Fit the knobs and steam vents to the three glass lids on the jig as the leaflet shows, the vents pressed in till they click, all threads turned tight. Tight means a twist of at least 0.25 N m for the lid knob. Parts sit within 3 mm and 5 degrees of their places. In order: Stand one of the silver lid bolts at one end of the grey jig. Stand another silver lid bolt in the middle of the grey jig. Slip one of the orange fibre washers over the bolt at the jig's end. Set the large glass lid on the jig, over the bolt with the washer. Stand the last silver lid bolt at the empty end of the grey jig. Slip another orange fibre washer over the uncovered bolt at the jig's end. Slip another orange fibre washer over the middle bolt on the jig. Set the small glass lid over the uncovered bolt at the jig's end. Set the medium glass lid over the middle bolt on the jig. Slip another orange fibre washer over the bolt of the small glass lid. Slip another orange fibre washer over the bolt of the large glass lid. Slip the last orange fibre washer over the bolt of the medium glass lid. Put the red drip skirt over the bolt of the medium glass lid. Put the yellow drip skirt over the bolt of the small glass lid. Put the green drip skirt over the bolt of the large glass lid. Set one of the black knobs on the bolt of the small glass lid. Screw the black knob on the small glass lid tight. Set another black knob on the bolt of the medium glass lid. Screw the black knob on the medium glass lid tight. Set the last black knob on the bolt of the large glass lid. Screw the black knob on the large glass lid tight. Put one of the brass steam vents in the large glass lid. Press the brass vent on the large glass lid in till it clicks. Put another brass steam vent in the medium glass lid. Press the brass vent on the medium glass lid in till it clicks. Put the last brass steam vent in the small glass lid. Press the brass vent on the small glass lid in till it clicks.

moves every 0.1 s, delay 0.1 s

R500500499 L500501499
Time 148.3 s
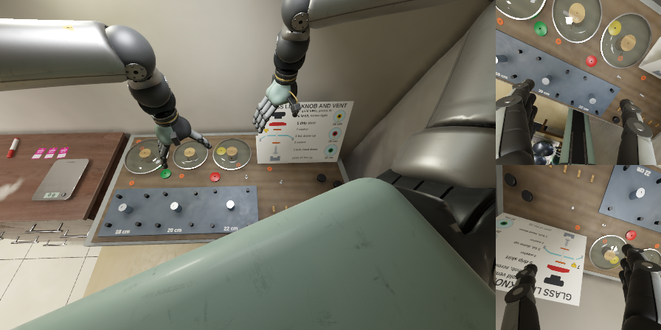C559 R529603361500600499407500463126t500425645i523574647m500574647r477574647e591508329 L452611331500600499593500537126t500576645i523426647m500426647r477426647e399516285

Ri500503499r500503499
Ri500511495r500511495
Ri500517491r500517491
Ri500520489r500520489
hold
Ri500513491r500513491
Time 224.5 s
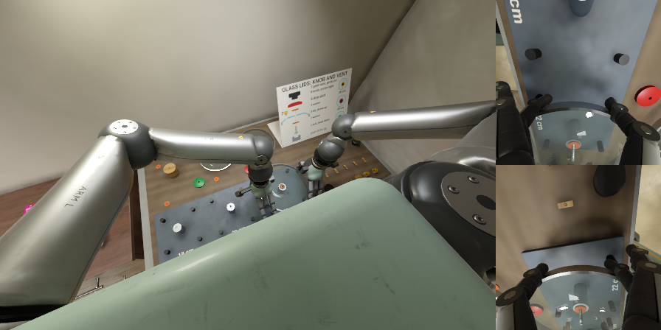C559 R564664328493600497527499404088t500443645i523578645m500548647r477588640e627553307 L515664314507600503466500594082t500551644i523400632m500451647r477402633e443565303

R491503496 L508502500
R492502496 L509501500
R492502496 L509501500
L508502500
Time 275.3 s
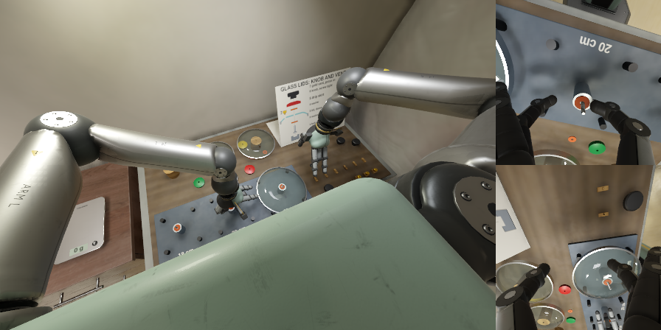C559 R564643351492600497529500404090t500446645i523601630m500553647r477603629e625549311 L487661302501600500415501448059t500527639i523398629m500451647r477397629e420558301

Lt500547503
Lt500520496
hold
R499500499t500502500m500499500 Lt500500499m500502500
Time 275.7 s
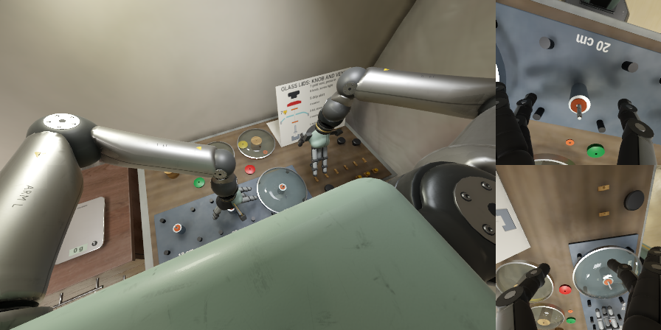C559 R564642350492600497529500404090t500446645i523601630m500553647r477603629e626549311 L486664300500600500415500448126t500574645i523397629m500427647r477397629e421559301

R490501502t500505500m500495500 L500495499t500495500m500505500
R478501505 L499489500t500491500m500508500
R467501509500499500500m500495500 L498483500t500490500m500510500e498485501
R461501511m500495500 L496481503500502500500t500490500m500511500e498480501
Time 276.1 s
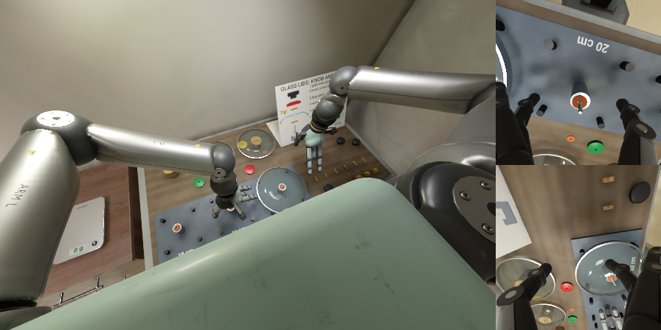C559 R558643352492600497529500404083t500449645i523601630m500549647r477603629e622549315 L485661301500600500415500448118t500569645i523397629m500433647r477397629e420557301

R457502511t500502500 L489483515501513500500t500492500m500511500
R456502512500499500500t500502500 L480487526501525501500t500493499m500511499
R455502512t500501500m500499500 L474491534502531501500t500494499m500511499
R456503511t500503501i500500499m500494500r500499501e462497526 L471494537502533501500t500494499m500510500
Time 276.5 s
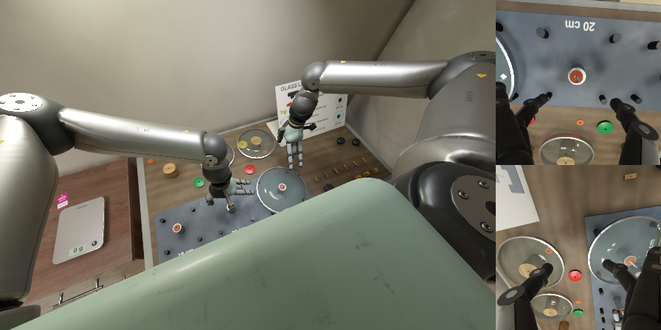C559 R539643358492600497531499405077t500451645i523601630m500545647r477603629e609548329 L479654309500600501404500471095t500559645i523397629m500446647r477397629e416548300

R457503511501499500500t500500501i500501499m500499500r500499500 L473497535502534500500t500493499m500505500
R457503512t500501500m500499500 L475499532502534500500t500492500m500504501
R456504512t500501500m500502500r500501499 L476500531502534500500t500492500m500502500e493486496
R457505512500499501500t500502500i500504496m500502500r500502498 L476501530502534500500t500500501i500501501m500507500
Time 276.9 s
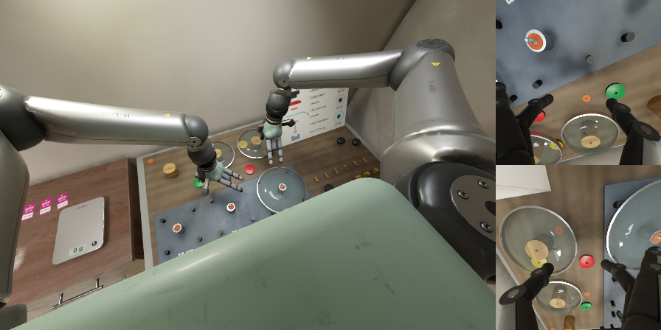C559 R521645364492600497531500405074t500452645i523600632m500543647r477599632e592548339 L468652325501600504402500521081t500552645i523397629m500454647r477397629e411542298

R459508511i500503497r500502498 L475502531502534499500t500502500i500499500m500501500
R462511510501499500500t500501500i500503497r500504497 L476503531502533499500t500499500
R464513509i500504497 L476503532502531500500t500498500
R466514509 L476505531502528500500t500496500i500501501m500505500r500501501
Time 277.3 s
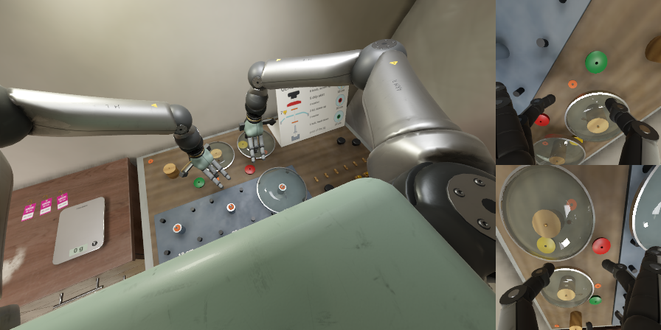C559 R503649370492600497533500406074t500453645i523600631m500545647r477600631e575551346 L458653339505600505425500566078t500551645i523397629m500456647r477397629e409538296

R468516509i500503498r500501499 L476507531501523499500t500498500m500499500r500500499e503506502
R469517508500499500500 L476508531501520499500m500501500e504517503
R472517507 L478510529501519500500t500497500i500499499m500497500r500499499e505520504
R478516506i500499501 L481511524501516500500r500498498e508520504
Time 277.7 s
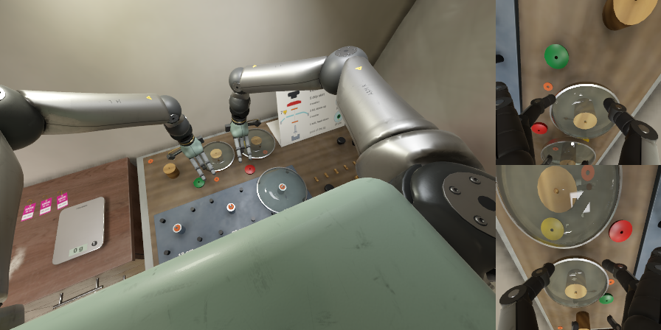C559 R489655374492600496534499406074t500453645i523603629m500545647r477603629e559555348 L448656354507600504452500587075t500549645i523398630m500457647r477400632e410541297

R489513503 L490511514501509500500t500498500e506517503
R498510500 L497511504r500496497e502515502
R501506498
L500502498r500497497
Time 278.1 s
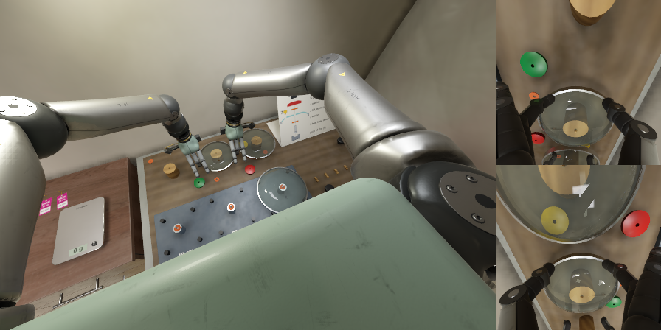C559 R485661375492600496534499406074t500453645i523602629m500545647r477602629e551559347 L445661359508600503462500593074t500547645i523398630m500455647r477399631e412548298

Lr500499499
hold
hold
hold
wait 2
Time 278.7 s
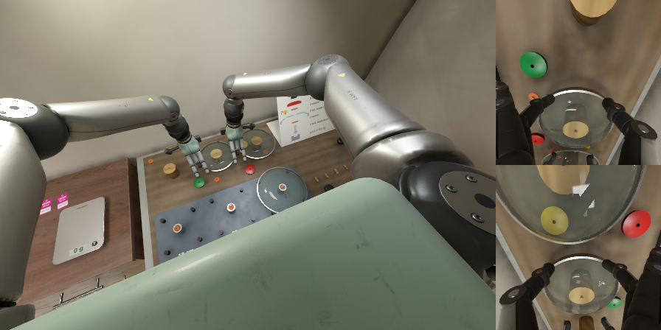C559 R485661375492600497534500406074t500453645i523603629m500545647r477602629e551559348 L444661359508600504462500592074t500547645i523398630m500455647r477397629e412549298

L501500499
hold
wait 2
R500506499 L499505499
R500512499 L498511499
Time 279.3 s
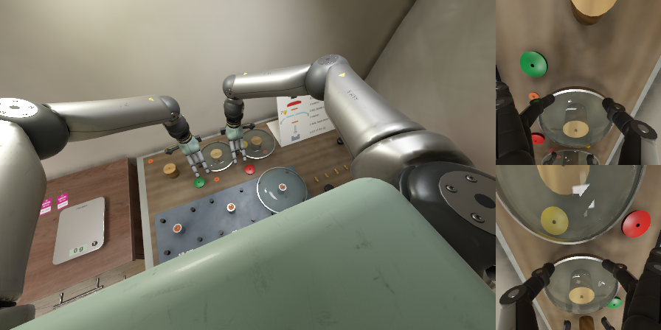C559 R485661375492600497534500406074t500453645i523603629m500545647r477602629e551559348 L445661359508600504462500592074t500547645i523398630m500455647r477397629e412549298

R500517499 L498517499
R499519499 L498519499
R500519499 L499519499
R499517499 L500517499
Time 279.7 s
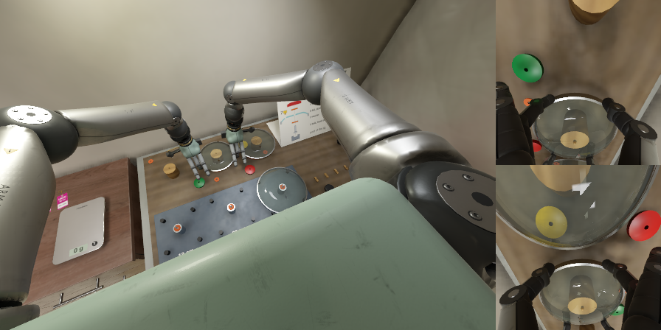C559 R485667375492600497534499406074t500453645i523603629m500545647r477602629e549562347 L444667359508600504462500592074t500547645i523398630m500455647r477397629e413553298

R498513498 L502513500e505513500
R496508497 L504507501e505512501
R495503496 L506503501e505509501
R493501496 L507501501e507504503
